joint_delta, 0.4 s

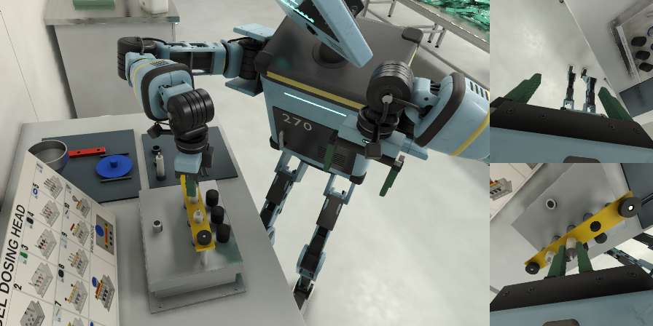R joints 127 35 -88 103 100 -94 133, 489 -140 1012, 1 2 -100, -90 -43 -1, 20. L joints 143 45 -82 122 121 -102 81, 360 176 1122, -1 0 -100, 0 -100 0, 110. Torso joints 404. Base. Camera 964 227 1612, -67 -34 -65, -51 85 8

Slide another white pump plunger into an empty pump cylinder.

R462505481511461529501492 L500498500497500499499500 B500500500
